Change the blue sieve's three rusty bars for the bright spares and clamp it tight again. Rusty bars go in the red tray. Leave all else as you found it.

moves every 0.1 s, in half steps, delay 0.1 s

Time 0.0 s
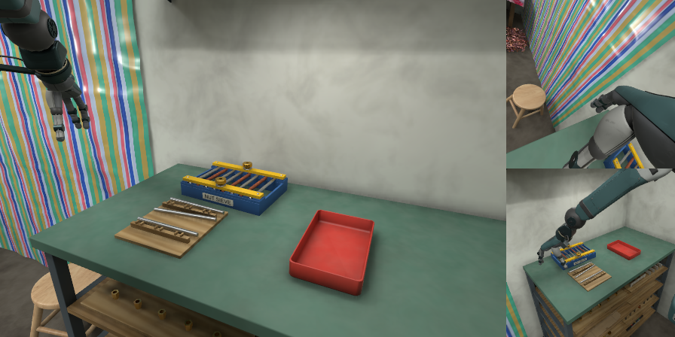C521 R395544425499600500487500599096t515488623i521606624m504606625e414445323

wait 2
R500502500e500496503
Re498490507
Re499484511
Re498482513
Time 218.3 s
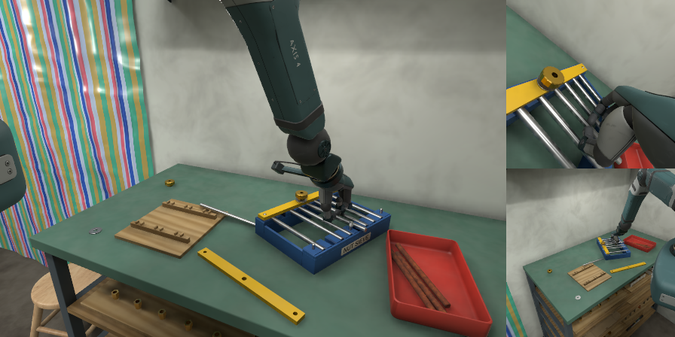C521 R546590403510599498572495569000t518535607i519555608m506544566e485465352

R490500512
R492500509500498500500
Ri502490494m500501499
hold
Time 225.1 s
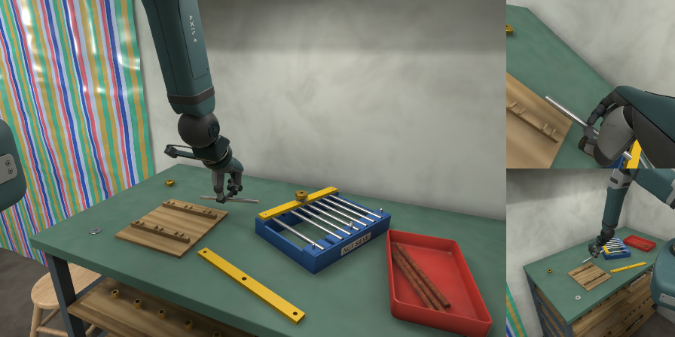C521 R485585418501600499550500587000t518535607i519555608m506544563e459450367

R537434471501508498500
R557456456500512497500i501489493m500500499
R574480442500516497500
R583494437501518496500
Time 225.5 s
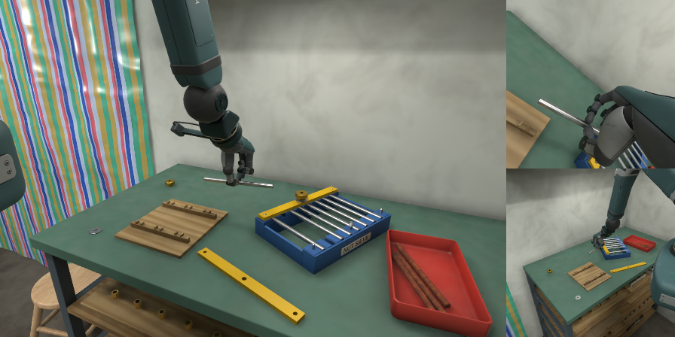C521 R494573411502600500556499583000t517536607i522555609m506545563e460439359

R587500432499518494500
R590500429499518494500
R590498429499520494500t503512493
R590500429499520494500
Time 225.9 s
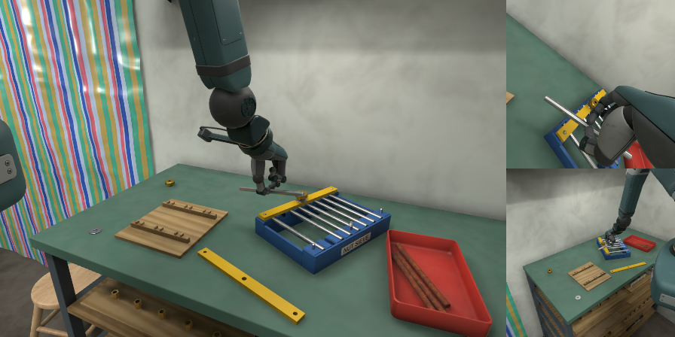C521 R514573396506600499567497574000t517536607i520555609m506545562e471439350

R587510432498518496500
R579522438498516496500
R550540458
R524550481500504497500
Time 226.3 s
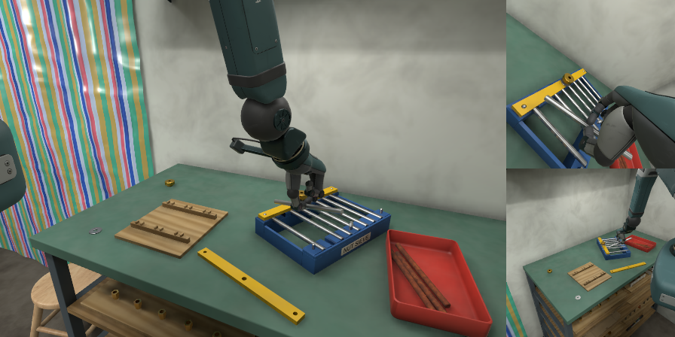C521 R528576385508600498575495566000t517536607i520555609m506545562e477442345

R505538494
hold
hold
hold
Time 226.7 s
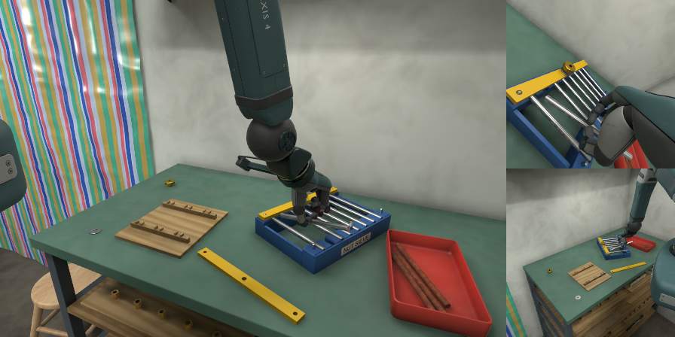C521 R529582384509600498575495566000t517536607i520555608m506545562e481448346

R505506509505506504500
R510512519508512506500
R509514520508512506500
R503512518506508505500
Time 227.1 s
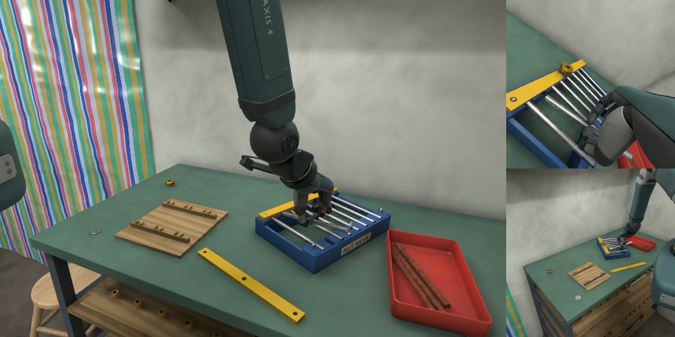C521 R530584386505600501578495562000t517536607i520555608m506545562e482450346

R497506516506504502500
R493504512
R494506508502500501500
R496510505t504512493
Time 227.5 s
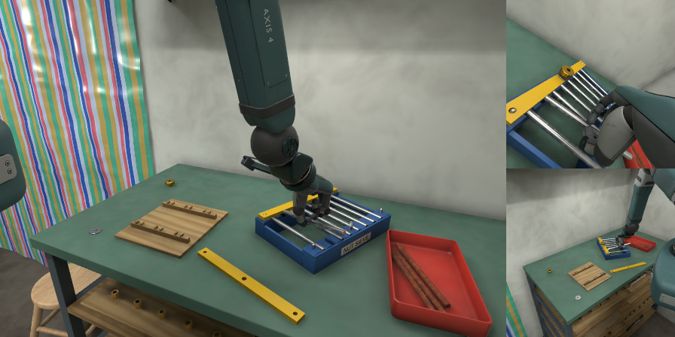C521 R530585389504600504580495559000t517536607i520555609m506545562e482452348

R497514503
R497514503
R497516503
R497514503
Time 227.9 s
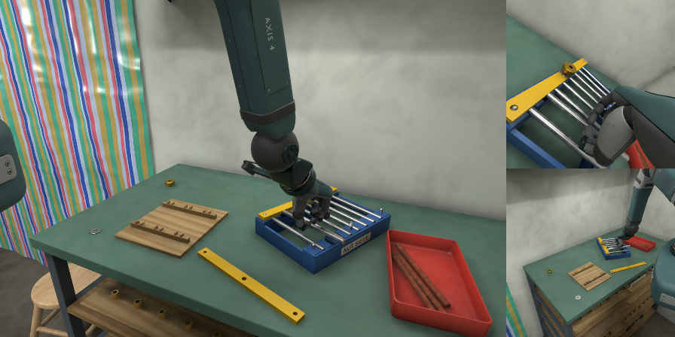C521 R530588389503600504580495559000t518536607i520555608m506545562e483454348

R497508503
hold
R497502500500500500500
hold
R498502499t503509495i501491495
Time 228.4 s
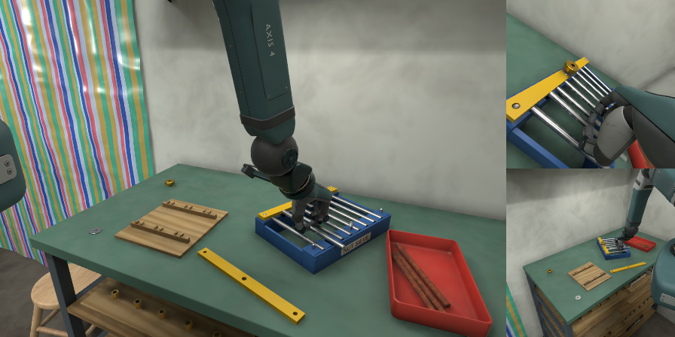C521 R530589390503600504580495559000t518536607i520555609m506545562e483456349

Rt501503499i500497499
Rt500499500i500501500
Rt500496500i500503500
Rt500494501i500505499
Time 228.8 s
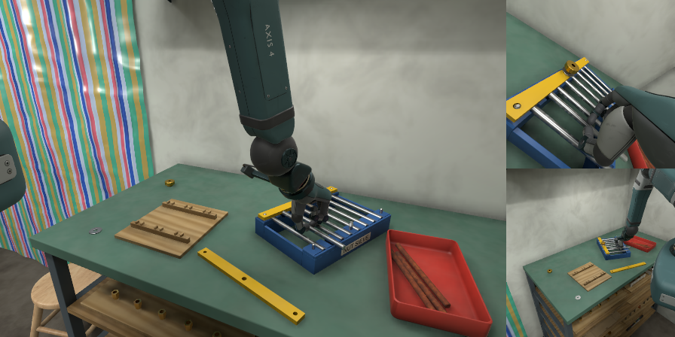C521 R530590390503600504580495559000t518535607i519556609m506545562e483456349

R505500494t500496500i499507500m500499505
R509500489500502500500t500500499i499504500m500499506
R509504489i499502500m500501507
R505506491500502500500m500500506
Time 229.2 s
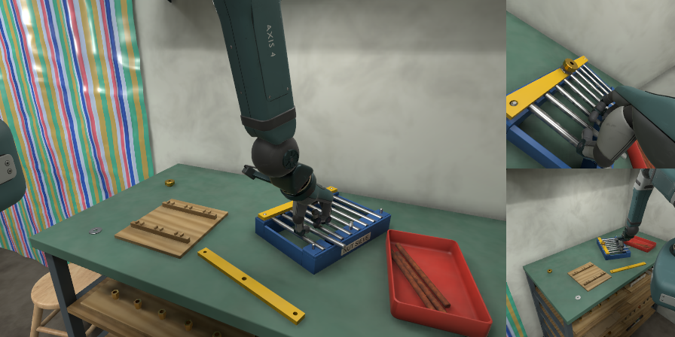C521 R531590388503600504581495559006t518532607i519562608m506544567e483456349

Rm500500505
R501504498m500499504
Rt499504501i500494500
hold
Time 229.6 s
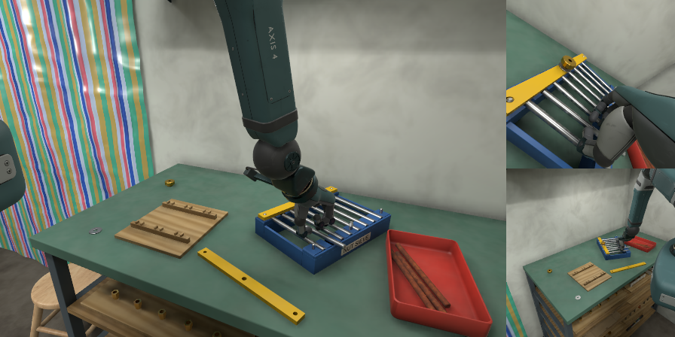C521 R531590388503600504581495558004t518533606i518562608m506544573e484456348

hold
Rt500497500i501494499
Rt500499499i500497498
Rt501501498i501497497m500500498
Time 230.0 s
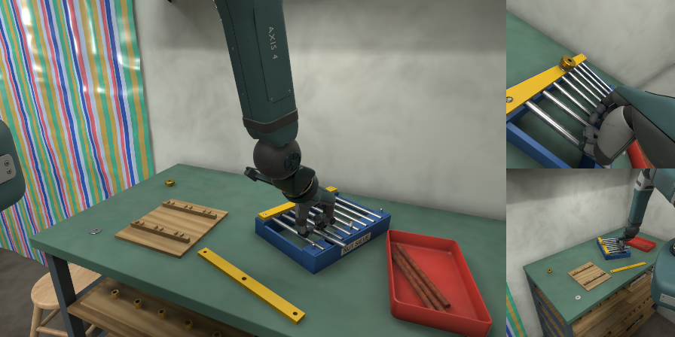C521 R531590388504600504581495558000t517535606i519556608m506543574e484457348

R498502499t501504498i501497498m500500497
R497500500
R495498503t500504499m500500497
R492498509500498500500t500505498i500495498m500500497
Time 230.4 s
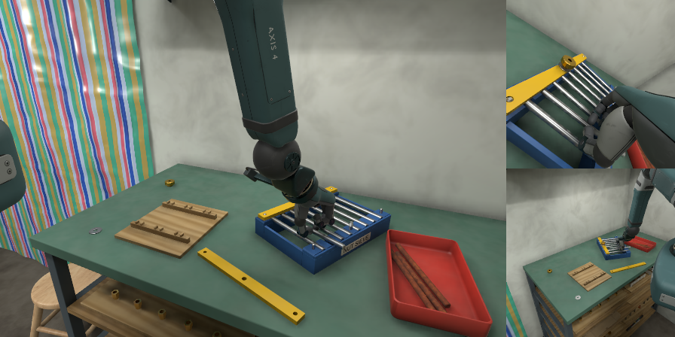C521 R531590388504600504581495558000t518535606i519555608m506544571e484457348

R491496514500496500500t500506497m500500497
R488496518500496500500t501507497i501493497
R485498519500496500500i502493496m500500498
R486500517500496500500t501508496i502492495m500501498
